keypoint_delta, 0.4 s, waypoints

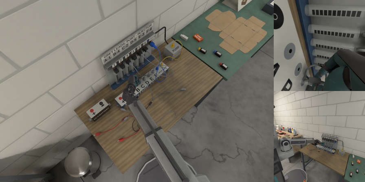R -6 1090 598, 67 61 42, -53 0 85, 0, tips 14 38 122, 18 61 122, 7 33 70, -8 29 64, -17 31 56. Base. Camera 1949, -2 90 43, 100 2 0

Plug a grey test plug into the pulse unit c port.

R492505507517492475523491478t503520492i501480494m500500500r499500498l501500501 B500500500
